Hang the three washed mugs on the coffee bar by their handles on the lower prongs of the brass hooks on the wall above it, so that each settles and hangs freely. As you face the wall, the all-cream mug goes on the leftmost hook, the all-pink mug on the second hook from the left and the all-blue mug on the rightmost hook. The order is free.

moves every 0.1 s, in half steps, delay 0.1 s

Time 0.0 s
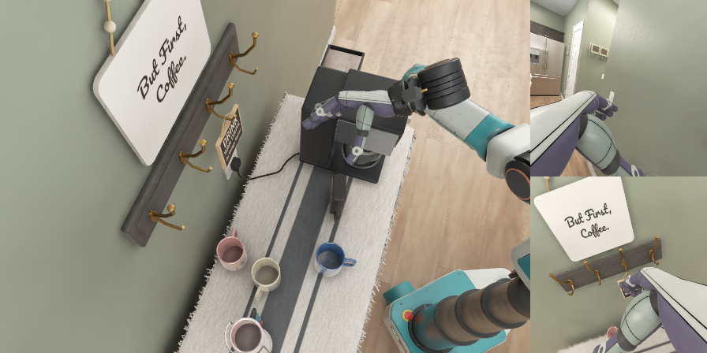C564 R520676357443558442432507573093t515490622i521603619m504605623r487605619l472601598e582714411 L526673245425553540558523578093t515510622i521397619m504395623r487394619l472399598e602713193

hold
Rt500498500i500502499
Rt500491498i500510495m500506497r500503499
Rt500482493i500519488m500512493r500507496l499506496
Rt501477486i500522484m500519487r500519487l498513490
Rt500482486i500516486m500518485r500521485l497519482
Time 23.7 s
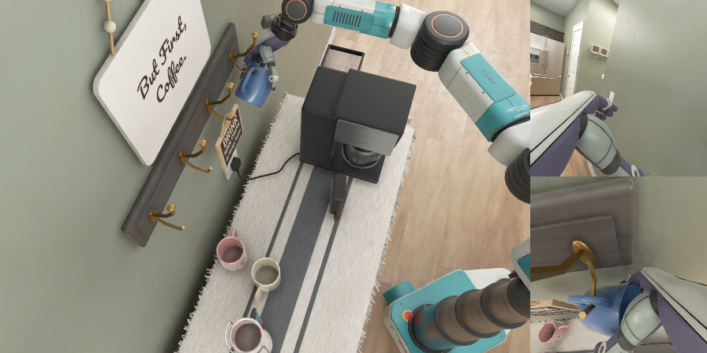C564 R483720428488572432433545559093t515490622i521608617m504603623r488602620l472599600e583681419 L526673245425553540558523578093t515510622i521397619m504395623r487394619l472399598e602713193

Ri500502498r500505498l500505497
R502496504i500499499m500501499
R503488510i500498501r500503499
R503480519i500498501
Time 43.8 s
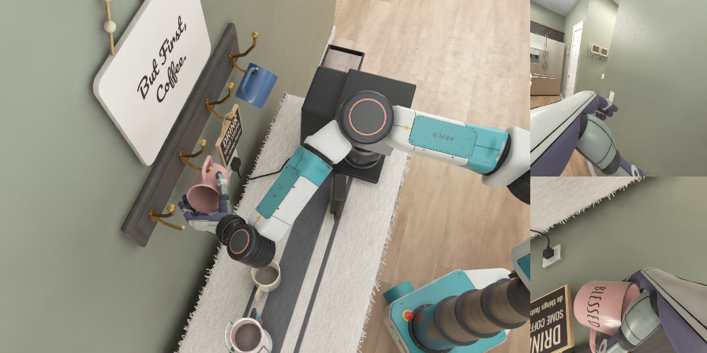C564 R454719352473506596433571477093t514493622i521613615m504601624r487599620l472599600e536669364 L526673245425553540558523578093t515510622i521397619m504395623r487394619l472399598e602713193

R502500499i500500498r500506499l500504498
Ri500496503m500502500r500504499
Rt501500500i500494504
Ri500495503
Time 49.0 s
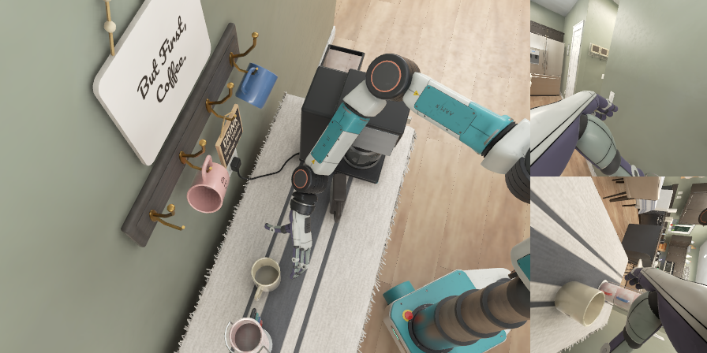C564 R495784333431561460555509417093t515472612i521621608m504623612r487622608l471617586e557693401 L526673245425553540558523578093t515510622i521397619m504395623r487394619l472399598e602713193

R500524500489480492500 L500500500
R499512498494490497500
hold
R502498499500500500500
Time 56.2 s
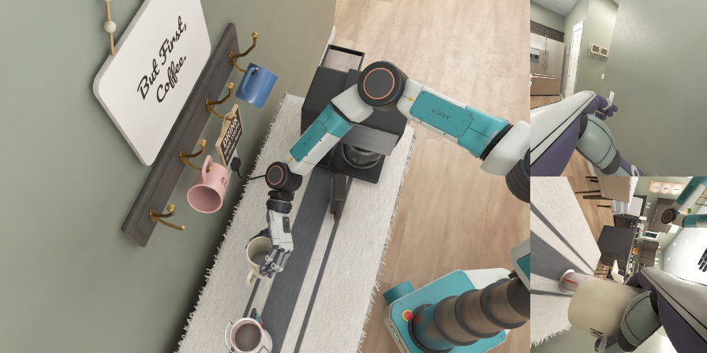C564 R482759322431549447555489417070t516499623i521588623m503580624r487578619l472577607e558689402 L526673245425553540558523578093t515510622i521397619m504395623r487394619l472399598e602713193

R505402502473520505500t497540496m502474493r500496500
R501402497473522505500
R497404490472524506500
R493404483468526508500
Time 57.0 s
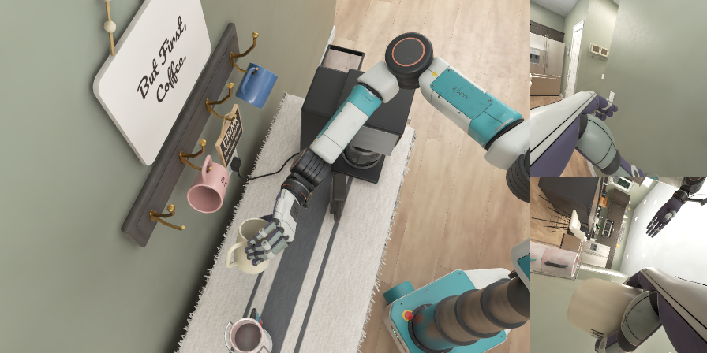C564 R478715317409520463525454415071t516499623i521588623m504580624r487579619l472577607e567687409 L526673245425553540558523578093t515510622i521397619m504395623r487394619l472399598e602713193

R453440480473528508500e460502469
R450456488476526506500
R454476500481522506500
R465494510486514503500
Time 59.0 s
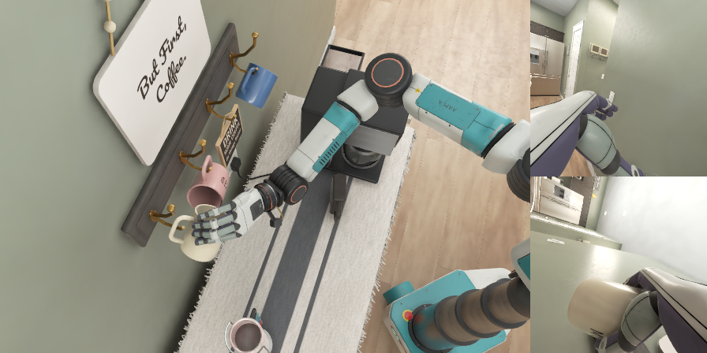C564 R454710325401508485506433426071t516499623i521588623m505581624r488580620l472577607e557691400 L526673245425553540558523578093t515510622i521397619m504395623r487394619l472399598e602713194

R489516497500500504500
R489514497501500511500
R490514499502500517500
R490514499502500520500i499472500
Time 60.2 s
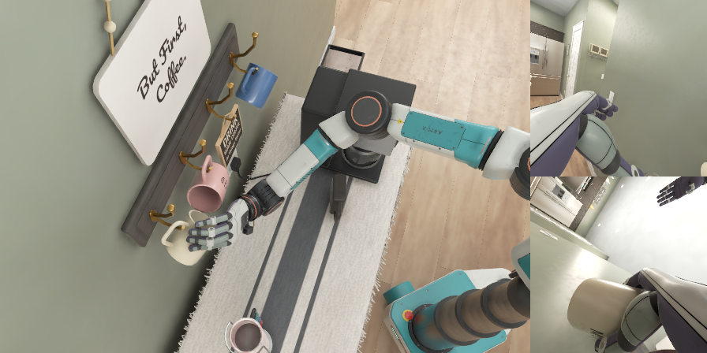C564 R447718324405475483529442424072t516499623i521590623m505581624r488579620l472577607e547702385 L526673245425553540558523578093t515510622i521397619m504395623r487394619l472399598e602713194

R499498498
hold
Rt499531498i499479501m500482496r500497500
Rt499511501i500493501m500494499r500499500
Rt500499500i500501500m500501500r500501500
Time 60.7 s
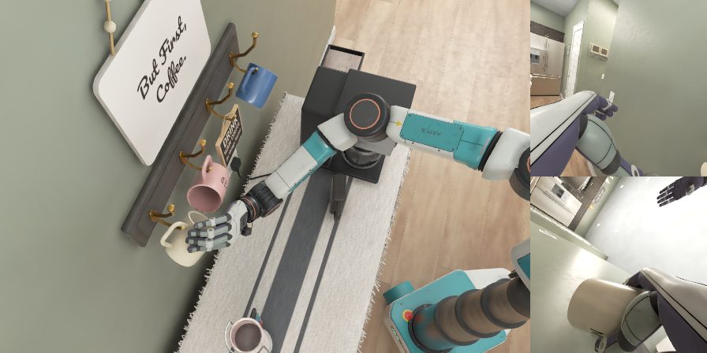C564 R447718324405474483529442424073t516498623i521591622m504581625r488580620l472577607e547702385 L526673245425553540558523578093t515510622i521397619m504395623r487394619l472399598e602713193

Rl500501500
Rm501500500r500501500l500502500
Rt499500500i500499500m501500500r500501500
Rt499498499i500502500m500503500r500503500l500503499
Rt498491497i500508498m500508499r500508500l500506498
Rt499484493i500513496m500513498r500514499l501509498
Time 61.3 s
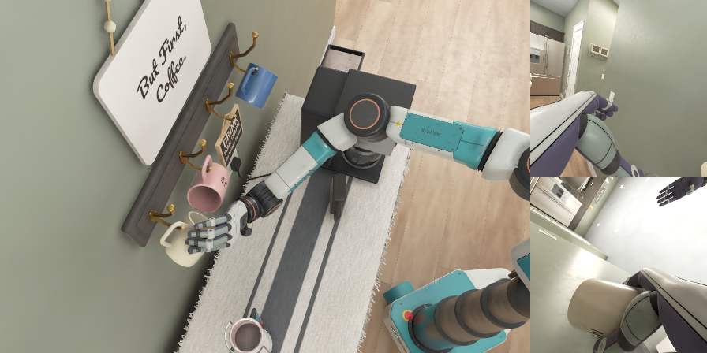C564 R447718324405474483529442424079t516495623i522594622m505584625r487583620l472580607e547702385 L526673244425553540558523578093t515510622i521397619m504395623r487394619l472399598e602713193

Rt499480490i500512496m500515498r500517499l501509497
Rt499483490i500506498m500513499r500516499l500508497
Rt497489491m499511499l500508497 L504498503
R501498502m499508499l499508497e497492499
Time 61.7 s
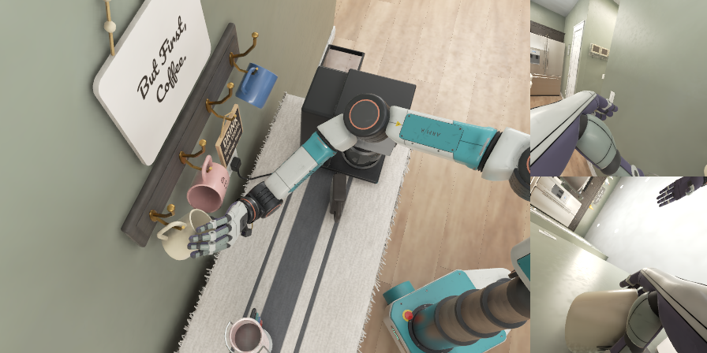C564 R447718324405474483529442424093t511473614i522606618m505601623r487602619l473591604e547702385 L527673244425553539558523578093t515510622i521397619m504395623r487394619l472399598e602713193

R498500501t503498496r500504499l499511494
Rt503501499l499507496 L500500500
Rt503500499l500505497
Rt502499497l500503498
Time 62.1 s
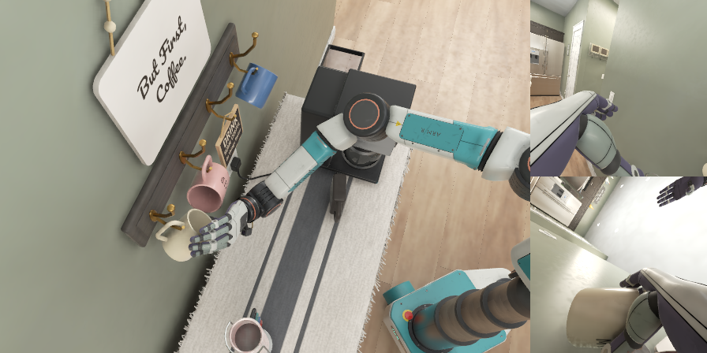C564 R447718324405474483529442424093t513471610i522606618m504607622r487607618l472601598e546701385 L526673245425553540558523578093t515510622i521397619m504395623r487394619l472399598e602713194

Rt501496496l500502499
Rt501495495
Rt501493494
Rt501493494
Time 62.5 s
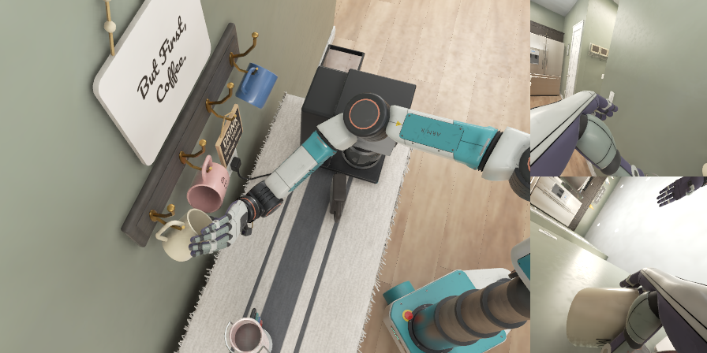C564 R447718324405474483529442424093t513469608i522606618m504607622r487607618l472604597e546701385 L526673245425553540558523578093t515510622i521397619m504395623r487394619l472399598e602713194

Rt501493494
Rt502494494
hold
Rt502496495
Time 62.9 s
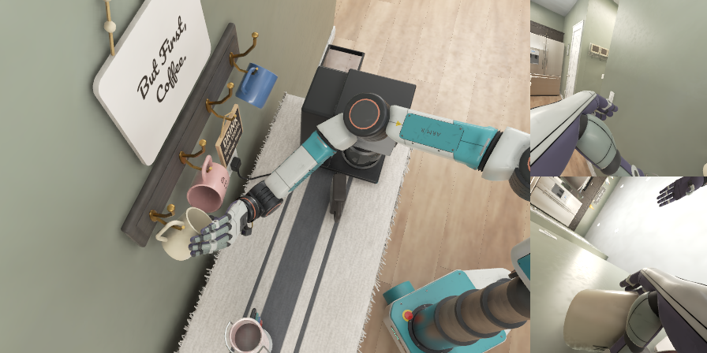C564 R447718324405474483529442424093t513464605i522606618m504607622r487607618l472603597e546701385 L526673245425553540558523578093t515510622i521397619m504395623r487394619l472399598e602713194

hold
hold
Rt501497496
R502498499
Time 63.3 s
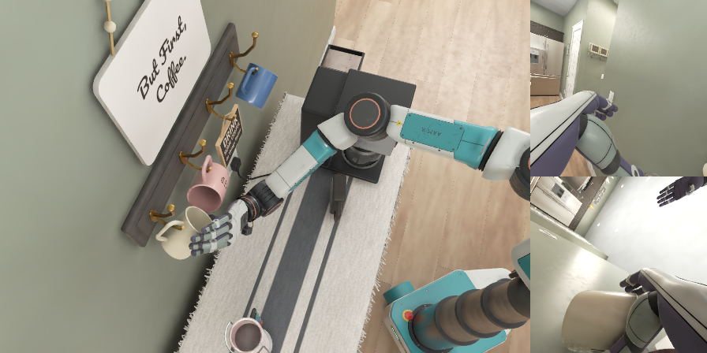C564 R447718325405474484529442424093t513463605i522606618m504607622r487607618l472603597e547701385 L526673245425553540558523578093t515510622i521397619m504395623r487394619l472399598e602713194

R500500496
R500498496
hold
R500498500
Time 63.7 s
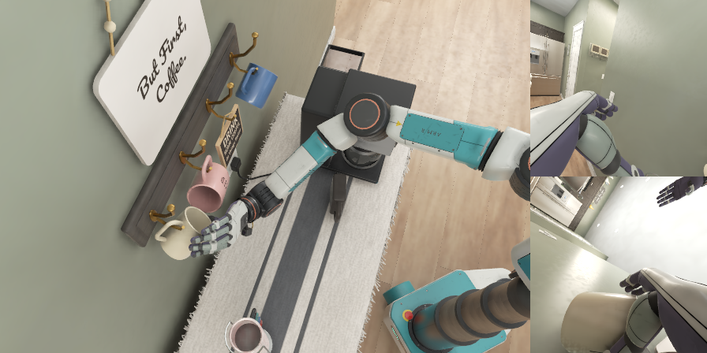C564 R447718324405474483529442424093t513463605i522606618m504607622r487607618l472603597e546701385 L526673245425553540558523578093t515510622i521397619m504395623r487394619l472399598e602713193

hold
R501498502 L501500502
hold
hold
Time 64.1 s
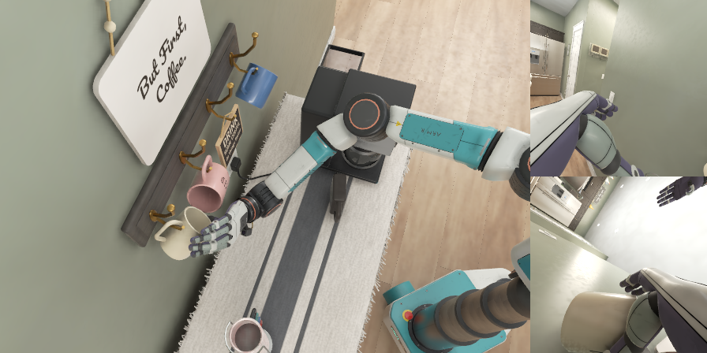C564 R447718324405474483529442424093t513463605i522606618m504607622r487607618l472603597e546701385 L526673245425553540558523578093t515510622i521397619m504395623r487394619l472399598e602713194

hold
hold
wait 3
Rt500497496
hold
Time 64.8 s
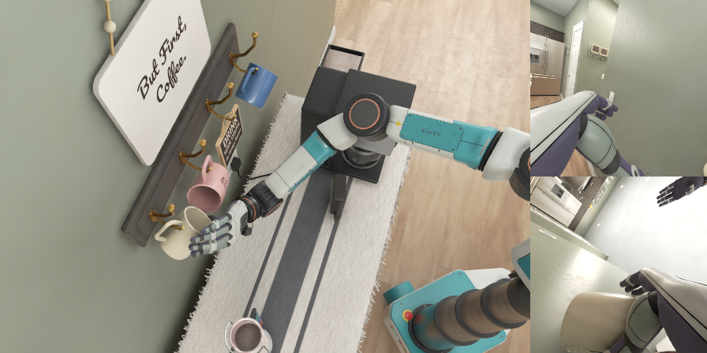C564 R447718324405474483529442424093t513463605i522606618m504607622r487607618l472603597e546701385 L526673245425553540558523578093t515510622i521397619m504395623r487394619l472399598e602714193

hold
hold
R502498499t501497496 L500498500
R500500500
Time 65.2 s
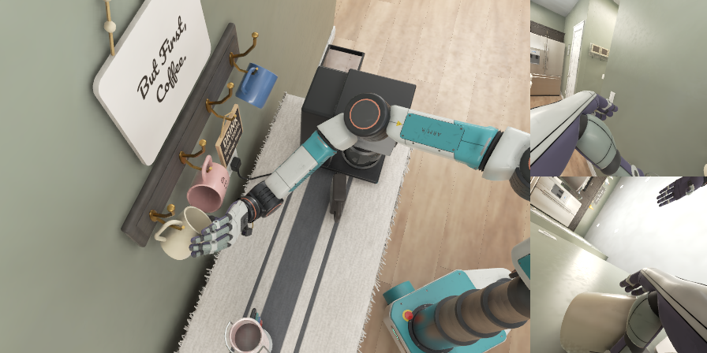C564 R447718324405474483529442424093t512463605i522606618m504607622r487607618l472603597e546701385 L526673245425553540558523578093t515510622i521397619m504395623r487394619l472399598e602713193

hold
R501498502t502497496
R503498501
R513502502
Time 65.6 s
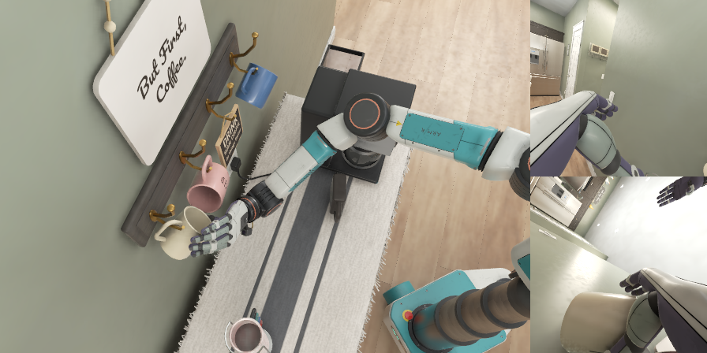C564 R447718324405474483529442424093t512463605i522606618m504607622r487607618l472603597e546701385 L526673245425553540558523578093t515510622i521397619m504395623r487394619l472399598e602713194

R524504503
R535508506t502508507
R545512507t503514511
R559516511t502514511
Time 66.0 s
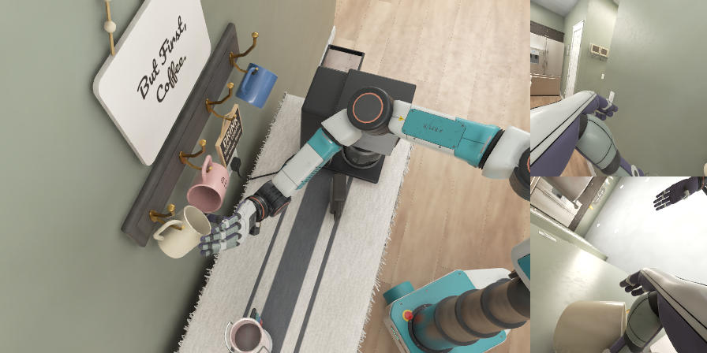C564 R454720325405474483529442424093t514468610i522606618m504607622r487607618l472603597e550701390 L526673245425553540558523578093t515510622i521397619m504395623r487394619l472399598e602713193

R568518513t501511506
R577520512t500506502
R583526510t502505502
R576530506t502504502e522496524
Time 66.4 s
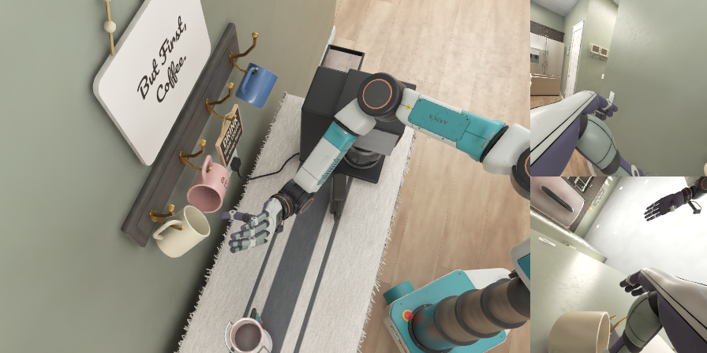C564 R471725328405475484529442424093t515480617i522606618m504607622r487607618l472603597e557700399 L526673245425553540558523578093t515510622i521397619m504395623r487394619l472399598e602713193

R564532501t501504502e511498512
R548528496t499503501
R536524494t498503501
R520514498t499503501
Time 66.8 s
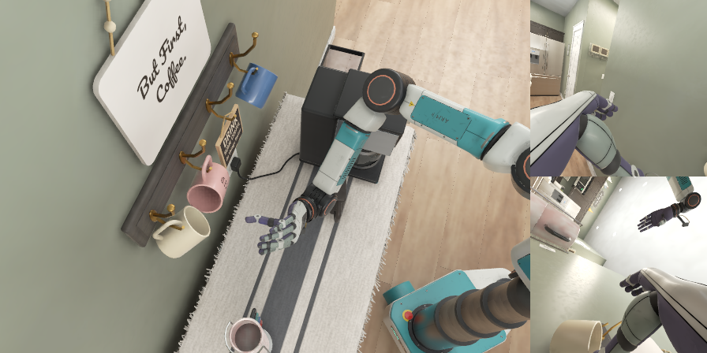C564 R483732328405474484529442424093t516485619i522606618m504607622r487607618l472603597e559700401 L526673244425553540558523578093t515510622i521397619m504395623r487394619l472399598e602713193

Rt499503502
hold
R502498499
L500500500
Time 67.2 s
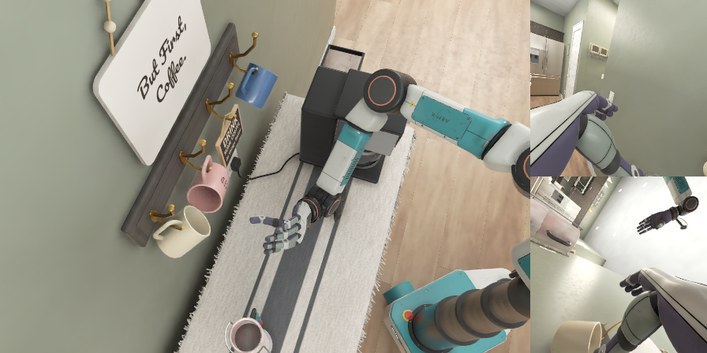C564 R484732328405474484529442424093t515487621i522606618m504607622r487607618l472603597e560701401 L527673245425553540558523578093t515510622i521397619m504395623r487394619l472399598e602713194

L499500498
R498498496
R498498496
R498500496
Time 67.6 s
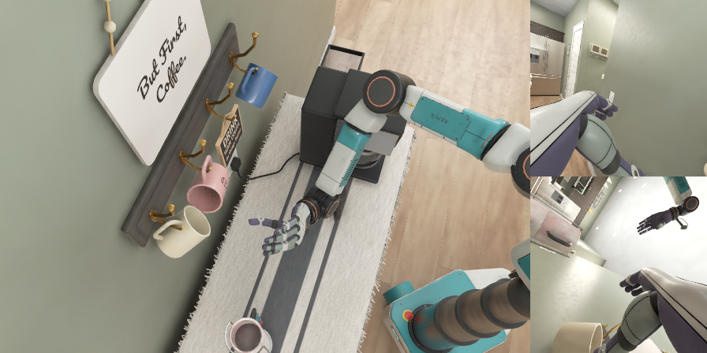C564 R483732327405474483529442424093t515488621i522606618m504607622r487607618l472603597e559701400 L526673245425553540558523578093t515510622i521397619m504395623r487394619l472399598e602713194

hold
R502500504
hold
R503498501
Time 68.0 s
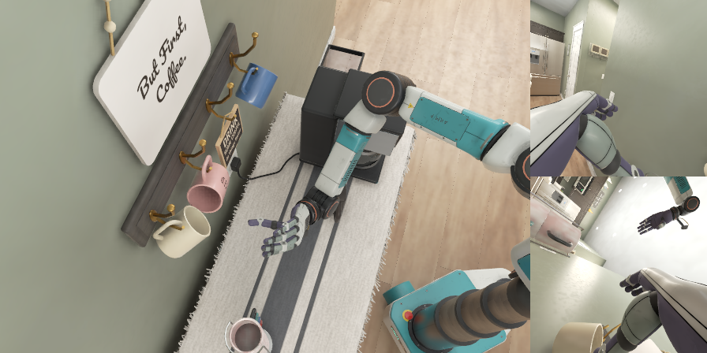C564 R483732327405474483529442424093t515488621i522606618m504607622r487607618l472603597e559701400 L526673245425553540558523578093t515510622i521397619m504395623r487394619l472399598e602713194

L500500500
hold
hold
hold
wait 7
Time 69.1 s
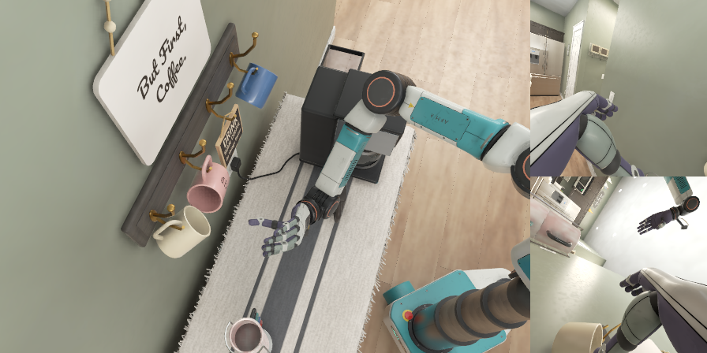C564 R483732327405474483529442424093t515488621i522606618m504607622r487607618l472603597e559701400 L526673245425553540558523578093t515510622i521397619m504395623r487394619l472399598e602714194

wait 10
R500500500
done
